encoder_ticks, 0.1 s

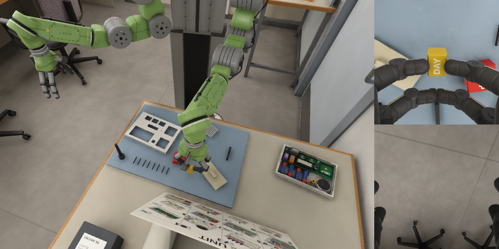R joints 52 -18 96 38 112 158 54, 335 -522 946, 0 0 -100, 99 11 0, 126, tips 18 -74 147, 18 74 147, -18 74 147, -18 -74 147. L joints -12 4 77 18 42 -123 133, 564 90 860, 1 0 -100, -21 -98 0, 14, tips 18 15 131, 18 -15 131, -18 -5 131, -18 6 130. Torso joints 669. Base. Camera 922 139 1579, -59 -12 -80, -19 98 0
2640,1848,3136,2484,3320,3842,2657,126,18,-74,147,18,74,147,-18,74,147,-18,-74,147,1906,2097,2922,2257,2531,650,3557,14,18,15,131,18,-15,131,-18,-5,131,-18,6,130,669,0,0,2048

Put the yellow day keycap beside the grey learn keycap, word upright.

2640,1849,3135,2484,3320,3841,2657,126,18,-74,147,18,74,147,-18,74,147,-18,-74,147,1977,2015,2980,2304,2561,600,3374,0,18,8,128,18,-5,126,-18,4,125,-18,-3,125,669,0,0,2048
